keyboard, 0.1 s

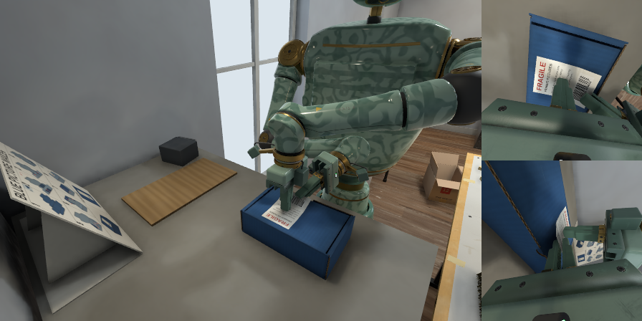R 138 382 499, -78 36 -51, -24 -93 -28, 5. L 92 384 465, -1 100 -3, 64 3 77, 0. Base. Camera 474, -3 48 88, 100 5 0

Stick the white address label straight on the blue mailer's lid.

R> r1 z7 L> f3
